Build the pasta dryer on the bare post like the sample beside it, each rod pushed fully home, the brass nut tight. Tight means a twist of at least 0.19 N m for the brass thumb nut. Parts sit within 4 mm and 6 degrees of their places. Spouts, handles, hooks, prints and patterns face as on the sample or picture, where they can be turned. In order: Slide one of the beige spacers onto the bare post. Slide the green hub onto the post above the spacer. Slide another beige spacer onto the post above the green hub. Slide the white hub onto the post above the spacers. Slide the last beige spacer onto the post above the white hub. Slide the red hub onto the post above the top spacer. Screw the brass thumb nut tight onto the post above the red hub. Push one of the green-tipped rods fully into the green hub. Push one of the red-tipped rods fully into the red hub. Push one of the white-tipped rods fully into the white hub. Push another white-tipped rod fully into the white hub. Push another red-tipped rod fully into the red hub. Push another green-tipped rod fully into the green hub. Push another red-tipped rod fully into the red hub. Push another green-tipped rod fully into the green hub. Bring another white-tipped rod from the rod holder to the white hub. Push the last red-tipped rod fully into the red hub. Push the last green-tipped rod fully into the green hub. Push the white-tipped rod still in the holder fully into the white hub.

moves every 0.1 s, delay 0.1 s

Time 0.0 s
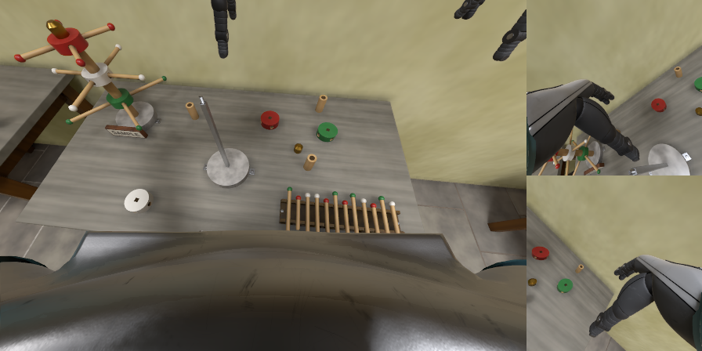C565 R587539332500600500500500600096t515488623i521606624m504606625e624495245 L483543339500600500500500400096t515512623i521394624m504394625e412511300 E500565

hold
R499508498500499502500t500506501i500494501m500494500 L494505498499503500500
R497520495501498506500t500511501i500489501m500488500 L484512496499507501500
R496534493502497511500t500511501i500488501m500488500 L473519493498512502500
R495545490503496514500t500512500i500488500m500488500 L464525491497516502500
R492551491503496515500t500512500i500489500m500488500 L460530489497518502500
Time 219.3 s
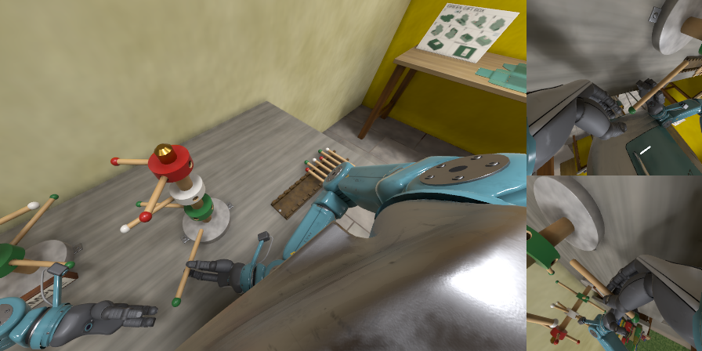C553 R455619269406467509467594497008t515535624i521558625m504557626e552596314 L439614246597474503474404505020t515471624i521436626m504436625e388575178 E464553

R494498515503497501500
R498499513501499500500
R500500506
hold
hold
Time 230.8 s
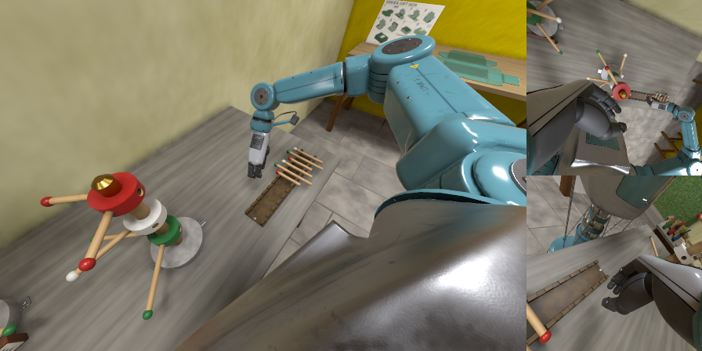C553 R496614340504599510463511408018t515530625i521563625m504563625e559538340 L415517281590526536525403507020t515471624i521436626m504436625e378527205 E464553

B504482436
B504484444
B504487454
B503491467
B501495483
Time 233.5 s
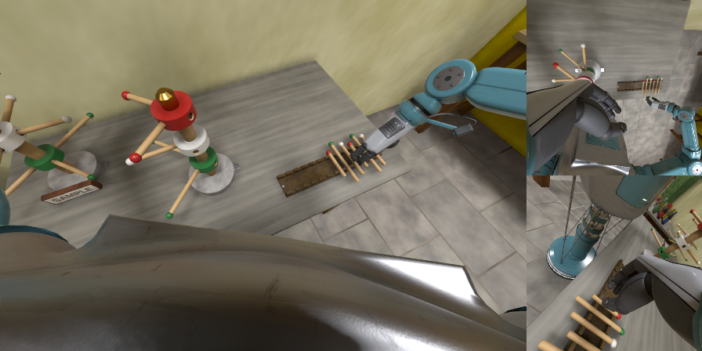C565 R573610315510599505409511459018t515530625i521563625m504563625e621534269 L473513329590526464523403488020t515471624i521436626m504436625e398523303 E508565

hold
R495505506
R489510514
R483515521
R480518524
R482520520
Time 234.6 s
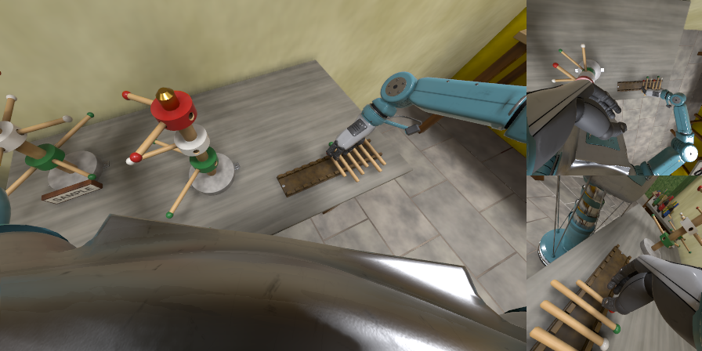C565 R563625327510599504409510460018t515530625i521563625m504563625e608544282 L474513329590526464523403488020t515471624i521436626m504436625e398523303 E508565

hold
hold
hold
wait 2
R500512500
R501524500
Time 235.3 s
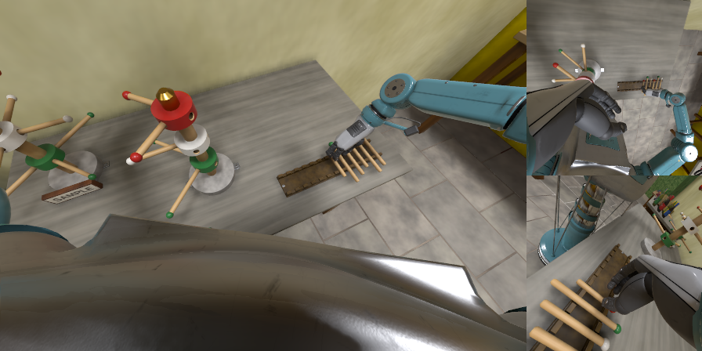C565 R563626327510599504409510460018t515530625i521563625m504563625e608544282 L473513329590526464523403488020t515471624i521436626m504436625e398523303 E508565

R501526500
R500520500
R499511500
R500504500
hold
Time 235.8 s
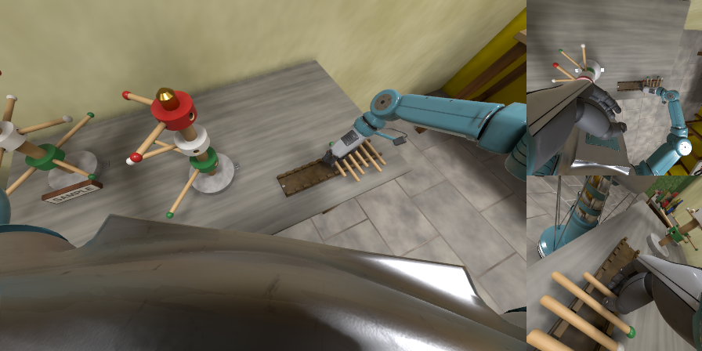C565 R563636327510599504409510460018t515530625i521563625m504563625e605550283 L473513329590526464523403488020t515471624i521436626m504436625e398523303 E508565

hold
Rt500506500i500495500m500496501 L498510508
L495520517
Rt500506500i500495500m500495500 L491530526
Rt500505500i500499500m500499500 L490536531
Rt500504499i500498499m500498499 L489540533
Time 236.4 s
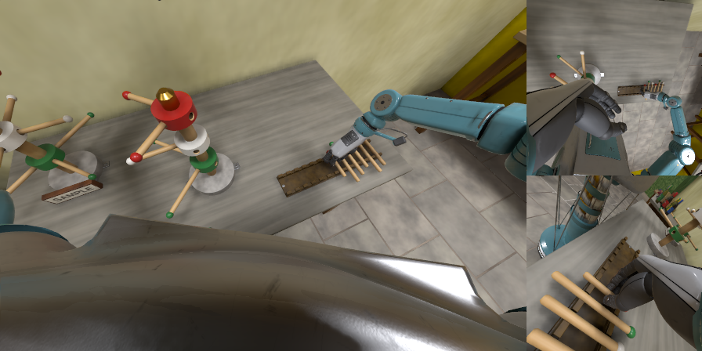C565 R563636327510599504409510460010t515535625i521560626m504560626e605551283 L471523337590526464523403488020t515471624i521436626m504436625e398527303 E508565

R500498500t501507497i500495498m500497498 L490540534
R500489500t501511496i500492498m501495498 L490540534
R500478500i500493498e506484499 L489540534
R496471498 L489539533
R490471494501501501500 L491537530
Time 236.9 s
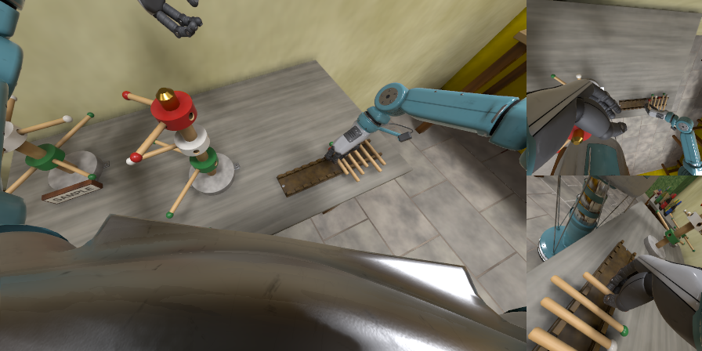C565 R563630327510599505409511460008t515536624i522559625m505559626e606547283 L465544355590525464523403488020t515471624i521436626m504436625e402535306 E508565

R481472487502503502500 L497530521
R472473480503504504500 L502521511
R464476476504505505500e512483490 L502511504
R461479475504506505500
R460478477504507505500
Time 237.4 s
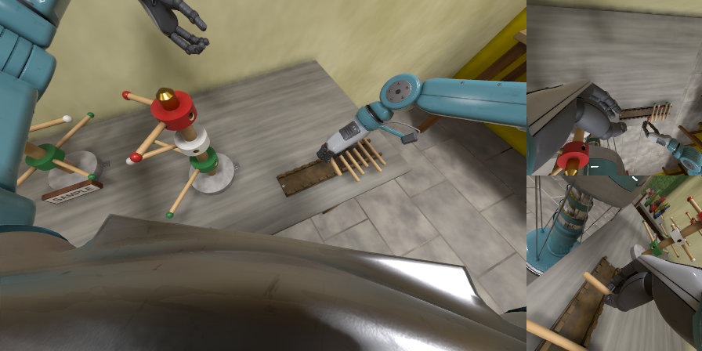C565 R549615318505599510406508467008t515536624i522558625m505559626e613538278 L464556363590526464523403488020t515471624i521436626m504436625e407538309 E508565

R461476481504508507500 L500499501500500500500
R462472488504509508500e500485500 L500499500
R463469495504510509500e495481504
R464466501504511510500
R466463506504512511500
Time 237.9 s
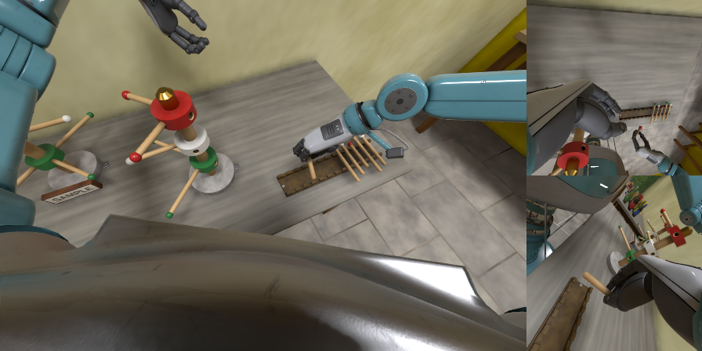C565 R528600311494598518401497483008t515536624i522558625m505559626e613529278 L464556363590526464523403488020t515471624i521436626m504436625e408538309 E508565

R468462511504512512500
R469463515503512512500e489478506
R468465518502512512500e483477509
R466468520501511512500e479476511
R464472521500509513500e478488514
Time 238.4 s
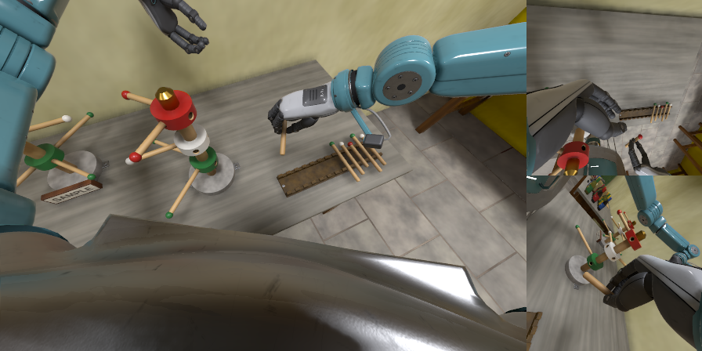C565 R509580319478594526403476504008t515536624i522558625m505559626e607517281 L464556363590526464523403488020t515471624i521436626m504436625e407538309 E508565

R463476523499508514500e482506516 Le500501500
R462481526498507514500
R461485528497507514500
R459488528496505515500
R459492528496504515500
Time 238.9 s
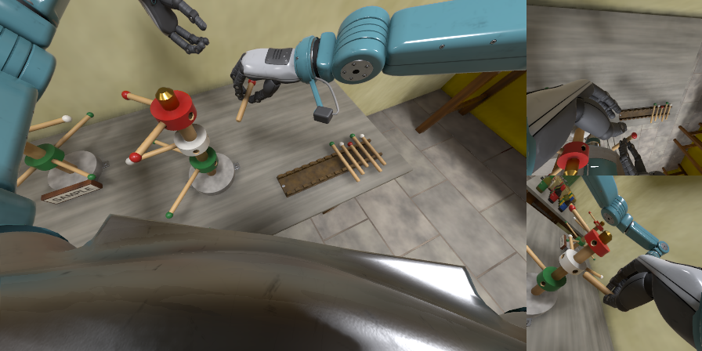C565 R488569331459587526413454518008t515536624i522558625m505559626e595520290 L464556363590526464523403488020t515471624i521436626m504436625e407538309 E508565

R460494527496504514500
R462495524496503513500
R469495515497502511500
R478497507498502507500
R490499503499502504500
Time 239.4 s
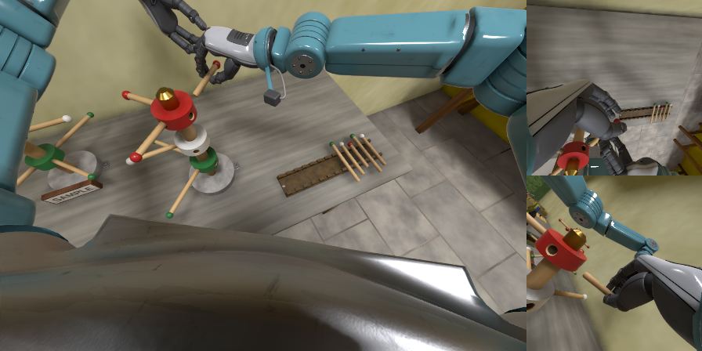C565 R467565342441578523427437526008t515536624i522558625m505559626e580531298 L464556363590526464523403488020t515471624i521436626m504436625e408538309 E508565

Rt502511497
hold
hold
hold
hold
hold
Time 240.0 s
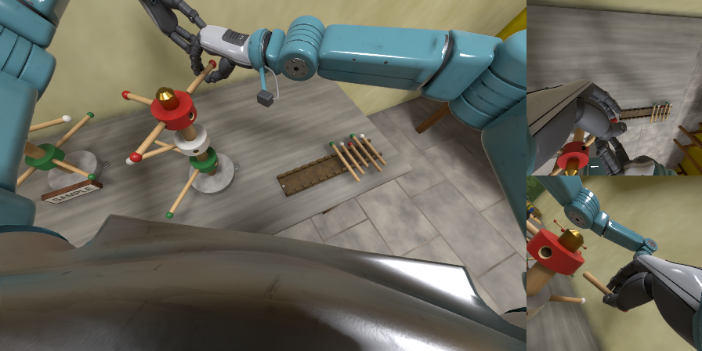C565 R466565342440577523428436527008t516536625i522559625m505559626e578538298 L464556363590526464523403488020t515471624i521436626m504436625e408538309 E508565

R498500496500499500500
R497500492500498500500 L502501499
R497500491 L510503493
R498500493 L518505487
R499500495 L521506484e492506496
L519506485
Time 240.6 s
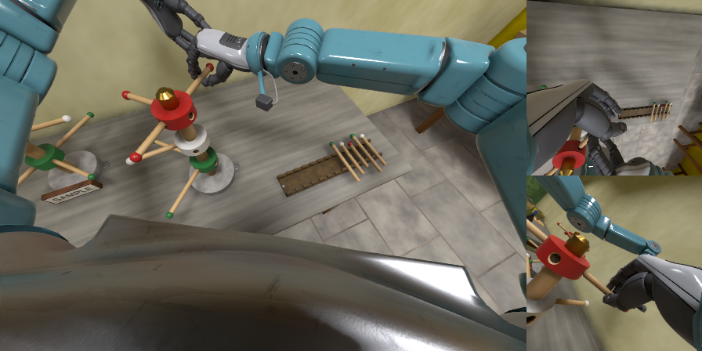C565 R464565339439577522428436526008t516536625i522559625m505559626e578541298 L468557360590526464523403488020t515471624i521436626m504436625e406540308 E508565

L510503488
L501502491
L497501493
L497500495
L498499495
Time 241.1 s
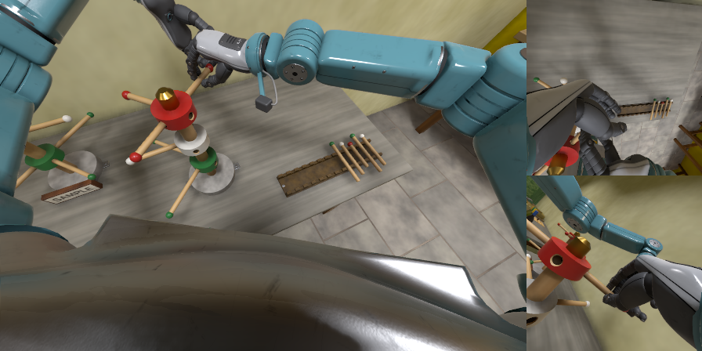C565 R464565338440577522428436526008t516536625i522559625m505559626e579541298 L472559354590526464523403488020t515471624i521436626m504436625e402542306 E508565

L498500494
R499500499 L497500493
R499500498 L497500492
L498500493m499500500
hold
